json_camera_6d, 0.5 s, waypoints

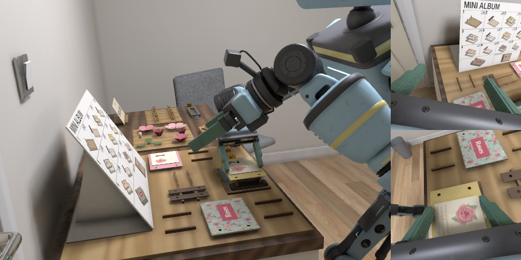R 134 98 1094, 16 88 -45, -98 11 -14, 85. L 19 7 741, -74 54 40, 28 -29 91, 110. Base. Camera 482, -7 -95 -29
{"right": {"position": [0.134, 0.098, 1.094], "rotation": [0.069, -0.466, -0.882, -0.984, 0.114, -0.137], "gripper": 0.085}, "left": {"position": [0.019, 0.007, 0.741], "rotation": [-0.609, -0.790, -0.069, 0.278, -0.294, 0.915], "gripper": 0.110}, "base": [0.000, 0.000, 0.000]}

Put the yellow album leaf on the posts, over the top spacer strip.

{"right": {"position": [0.135, 0.108, 1.097], "rotation": [0.068, -0.466, -0.882, -0.984, 0.115, -0.137], "gripper": 0.078}, "left": {"position": [0.019, 0.007, 0.741], "rotation": [-0.609, -0.790, -0.069, 0.278, -0.294, 0.915], "gripper": 0.110}, "base": [0.000, 0.000, 0.000]}
